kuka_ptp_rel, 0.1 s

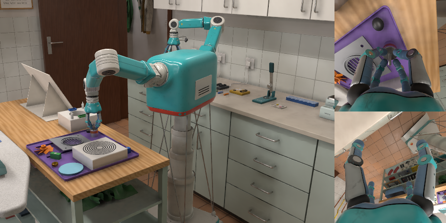R joints -1 126 15 113 -52 86 117, 326 -420 288, 0 0 -100, 0 100 0, 126, tips 0 -73 123, 72 0 123, 0 72 123, -72 0 123. L joints 44 115 -67 136 -89 58 -54, 255 454 62, 0 0 -100, 0 -100 0, 22, tips 0 18 123, 18 0 123, 0 -18 123, -18 0 123. Torso joints 454. Base. Camera -955 1676 710, 51 -80 -32, -84 -54 1

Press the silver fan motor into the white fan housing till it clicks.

L: PTP_REL {A1 -0.12, A2 -0.22, A3 -0.07, A4 -0.12, A5 -0.24, A6 -0.08, A7 0.11}
L: GRIP(22.3)
